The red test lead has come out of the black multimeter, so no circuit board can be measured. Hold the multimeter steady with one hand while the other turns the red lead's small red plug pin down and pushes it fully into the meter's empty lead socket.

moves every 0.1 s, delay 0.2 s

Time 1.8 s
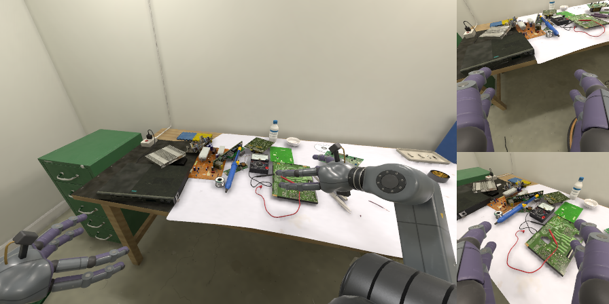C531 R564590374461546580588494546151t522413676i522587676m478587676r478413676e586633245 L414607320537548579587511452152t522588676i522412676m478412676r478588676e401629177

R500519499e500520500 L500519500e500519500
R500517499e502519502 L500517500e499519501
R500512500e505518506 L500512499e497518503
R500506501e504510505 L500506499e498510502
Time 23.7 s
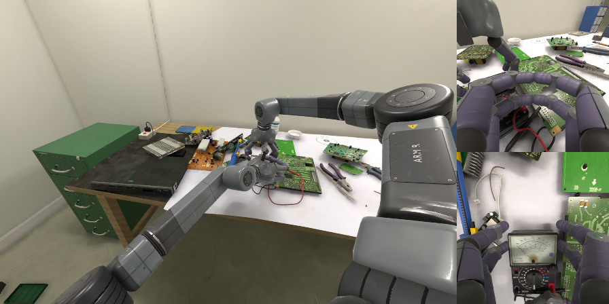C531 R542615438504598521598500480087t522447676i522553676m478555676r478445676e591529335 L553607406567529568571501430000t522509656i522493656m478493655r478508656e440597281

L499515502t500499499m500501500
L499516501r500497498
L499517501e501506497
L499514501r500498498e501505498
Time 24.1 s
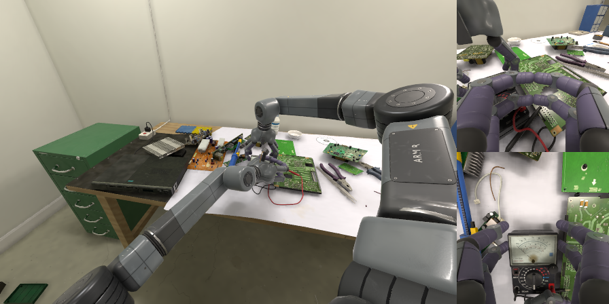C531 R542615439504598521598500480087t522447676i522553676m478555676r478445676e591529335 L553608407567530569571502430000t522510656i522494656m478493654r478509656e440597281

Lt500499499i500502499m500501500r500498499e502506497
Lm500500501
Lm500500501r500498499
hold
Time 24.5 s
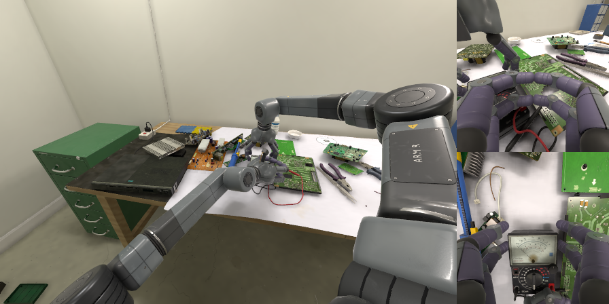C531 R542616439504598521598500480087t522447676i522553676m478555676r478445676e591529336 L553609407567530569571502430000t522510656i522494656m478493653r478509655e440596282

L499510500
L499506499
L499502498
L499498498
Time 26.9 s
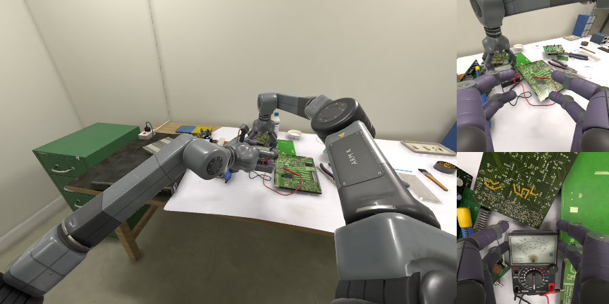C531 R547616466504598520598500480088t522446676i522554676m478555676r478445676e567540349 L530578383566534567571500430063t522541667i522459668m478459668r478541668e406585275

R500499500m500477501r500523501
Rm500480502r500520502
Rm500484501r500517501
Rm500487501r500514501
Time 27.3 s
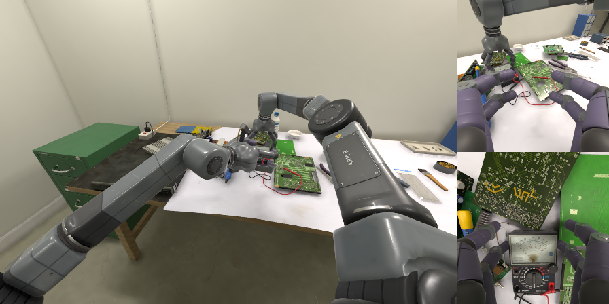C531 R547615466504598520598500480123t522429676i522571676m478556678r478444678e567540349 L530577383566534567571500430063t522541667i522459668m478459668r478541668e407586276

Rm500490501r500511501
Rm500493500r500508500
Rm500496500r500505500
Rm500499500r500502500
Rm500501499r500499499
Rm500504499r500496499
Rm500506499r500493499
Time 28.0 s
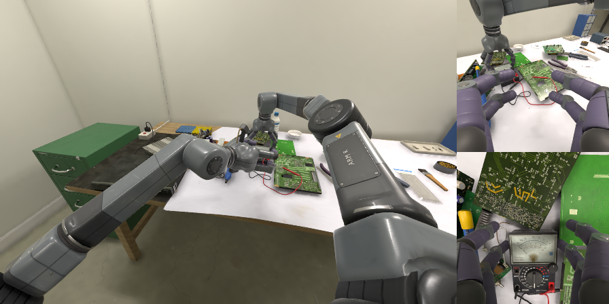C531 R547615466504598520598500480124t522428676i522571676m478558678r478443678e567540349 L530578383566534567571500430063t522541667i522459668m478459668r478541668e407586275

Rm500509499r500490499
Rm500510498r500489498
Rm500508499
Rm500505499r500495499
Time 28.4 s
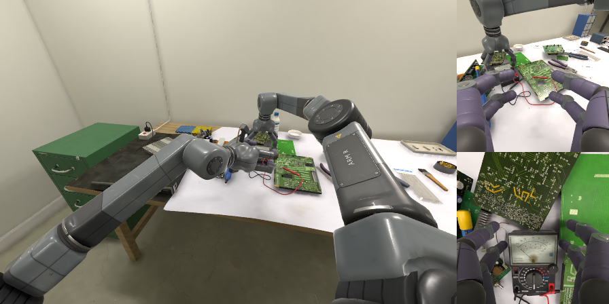C531 R547615466504598520598500480124t522428676i522571676m478567677r478433677e567540349 L530578383566534567571500430063t522541667i522459668m478459668r478541668e407586275

hold
hold
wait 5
R500495500
R500487499
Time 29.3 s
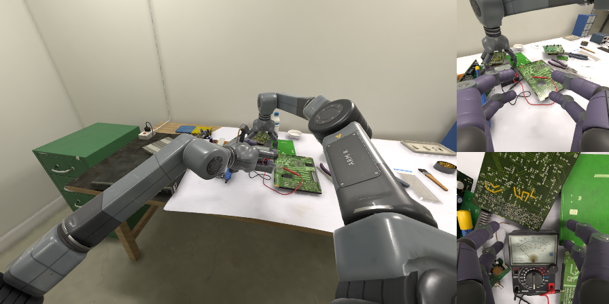C531 R547615466504598520598500480124t522428676i522571676m478571676r478428676e567540349 L530578383566534567571500430063t522541667i522459668m478459668r478541668e407586275

R501479498
R502473497
R504468493
R505464490
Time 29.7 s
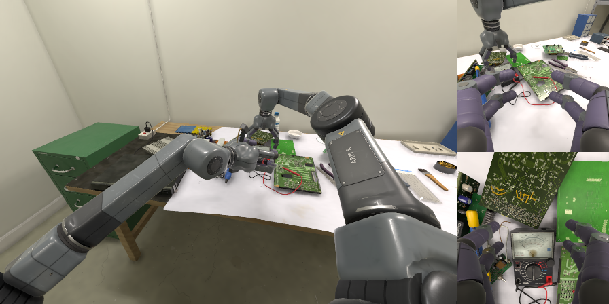C531 R548607466504598521598500480124t522428676i522571676m478571676r478428676e567536348 L530578383566534567571500430063t522541667i522459668m478459668r478541668e407586275

R508463485500500503500
R512464480501500508500
R515469478502501510500
R514475478501500510500
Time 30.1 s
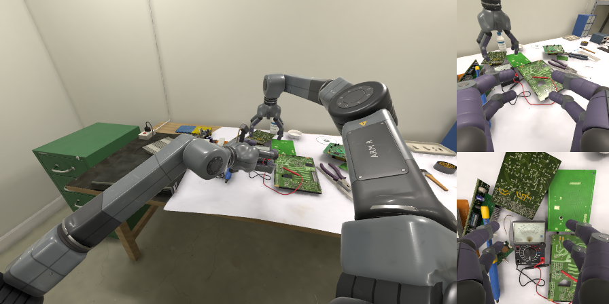C531 R551591459499598522598506480124t522428676i522571676m478571676r478428676e578528342 L530578383566534567571500430063t522541667i522459668m478459668r478541668e407586275

R511482480501500509500e536506482
R509487483501500507500 L499500500
R507492489500500504500
hold
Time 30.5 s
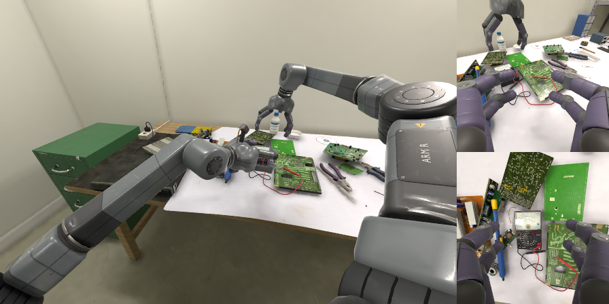C531 R556582451486596525596519480124t522428676i522571676m478572676r478428676e595529332 L530578383566534567571500430063t522541667i522459668m478459668r478541668e406586275

hold
hold
R500500500
hold
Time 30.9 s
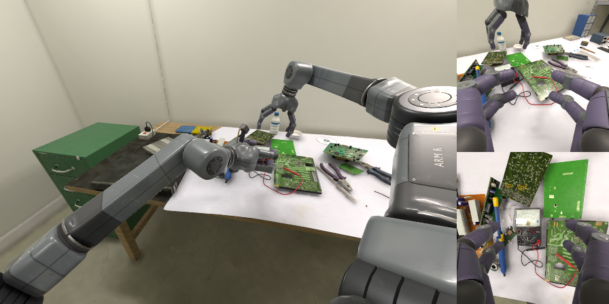C531 R557582450485596525596520480124t522428676i522571676m478571676r478428676e596529332 L530578383566534567571500430063t522541667i522459668m478459668r478541668e407585275

hold
L499500500
hold
hold
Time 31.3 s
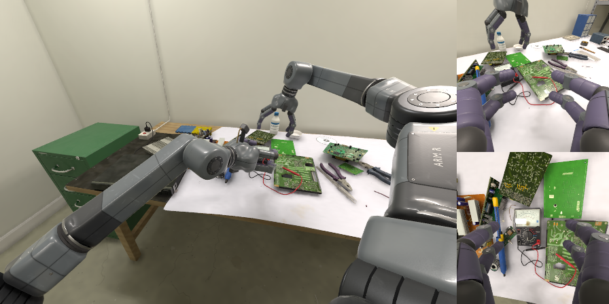C531 R557582450485596524596520480124t522428676i522571676m478571676r478428676e596529332 L530578383566534567571500430063t522541667i522459668m478459668r478541668e407585275

hold
hold
hold
hold
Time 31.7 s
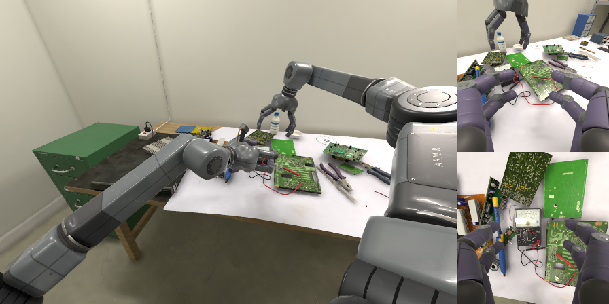C531 R556582450485596524596520480124t522428676i522571676m478571676r478428676e596529332 L530578383566534567571500430063t522541667i522459668m478459668r478541668e406586275

hold
hold
hold
hold
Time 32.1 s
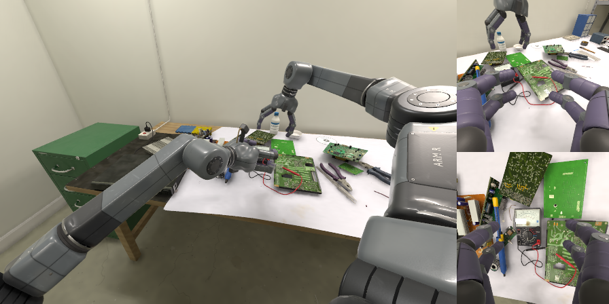C531 R556582450485596524596520480124t522428676i522571676m478571676r478428676e596529332 L530578383566534567571500430063t522541667i522459668m478459668r478541668e406586275

done
